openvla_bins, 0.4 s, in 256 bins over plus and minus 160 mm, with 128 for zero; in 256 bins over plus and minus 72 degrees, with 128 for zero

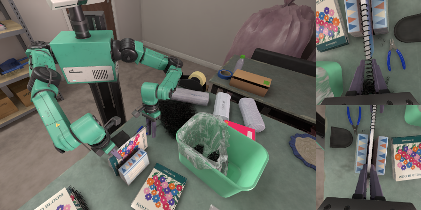R -163 203 633, 18 61 78, 76 41 -50, 6. L -30 140 760, 1 87 49, -75 -32 58, 18. Camera 708, 1 -73 -68

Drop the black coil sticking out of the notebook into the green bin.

127 129 128 128 128 128 12 128 97 109 128 128 128 57
